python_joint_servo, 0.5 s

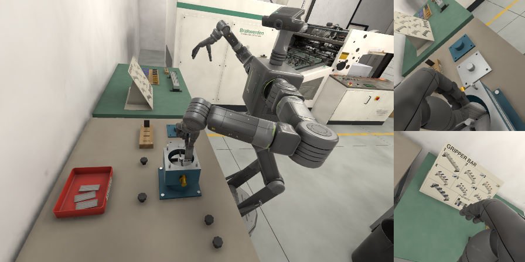R joints 122 91 -83 125 -89 91 -146, 331 -385 366, 0 0 -100, 100 0 0, 96, tips 15 -12 123, 21 106 124, 4 106 125, -13 107 122, -28 104 102. L joints 92 86 -90 103 123 -74 -65, 357 372 201, 0 0 -100, -21 98 0, 0, tips 15 -40 125, 24 -54 126, 7 -55 125, -9 -40 59, -21 -39 54. Torso joints 386. Base. Camera 373 945 641, -5 -84 -54, -99 -2 13
right.servo_j([2.125, 1.584, -1.450, 2.173, -1.554, 1.595, -2.553])
right.gripper.move(0.096)
right.move_thumb(0.015, -0.012, 0.123)
right.move_index(0.021, 0.106, 0.124)
right.move_middle(0.004, 0.106, 0.125)
right.move_ring(-0.013, 0.107, 0.122)
right.move_little(-0.028, 0.104, 0.102)
left.servo_j([1.600, 1.496, -1.573, 1.799, 2.155, -1.288, -1.131])
left.gripper.move(0.000)
left.move_thumb(0.015, -0.040, 0.125)
left.move_index(0.024, -0.054, 0.126)
left.move_middle(0.007, -0.055, 0.125)
left.move_ring(-0.009, -0.040, 0.059)
left.move_little(-0.021, -0.039, 0.054)
torso.move(0.386)
base.move(0.000, 0.000, 0.000)

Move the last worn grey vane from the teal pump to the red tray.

left.servo_j([1.625, 1.492, -1.538, 1.794, 2.162, -1.339, -1.097])
left.move_thumb(0.016, -0.050, 0.121)
left.move_index(0.023, -0.049, 0.124)
left.move_middle(0.006, -0.051, 0.124)
left.move_ring(-0.010, -0.044, 0.055)
left.move_little(-0.021, -0.042, 0.051)
